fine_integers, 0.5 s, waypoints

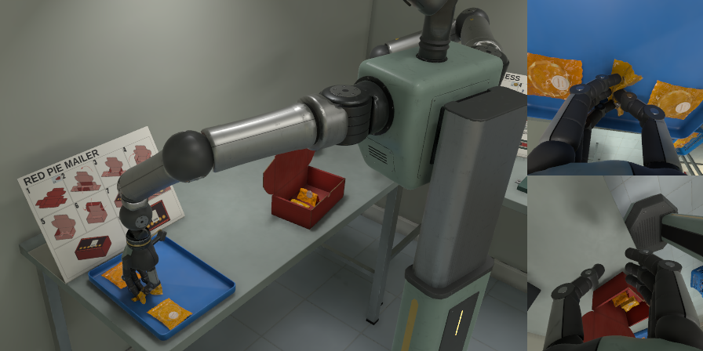R 419 -256 134, -13 10 -99, -97 21 15, 30, tips 0 -25 145, 23 23 147, 0 23 146, -23 23 147. L 348 610 24, 0 0 -100, -94 -35 0, 2, tips 0 7 145, 23 -1 146, 0 -13 147, -23 -4 146. Base. Camera -718 1028 1051, 69 -51 -52, -58 -81 2
41851,-25569,13417,19342,-24124,-2496,3009,0,-2513,14504,2303,2313,14671,0,2267,14646,-2303,2286,14692,34767,60961,2384,25768,-17937,27,243,0,724,14480,2303,-91,14641,0,-1288,14667,-2303,-382,14640,0,0,0

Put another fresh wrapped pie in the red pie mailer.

41865,-25552,13403,19337,-24120,-2510,3012,0,-2568,14516,2303,2317,14675,0,2289,14682,-2303,2238,14649,34699,60960,3405,25734,-17924,-11,0,0,-346,13970,2303,404,14420,0,-658,14461,-2303,78,14438,7,3,2
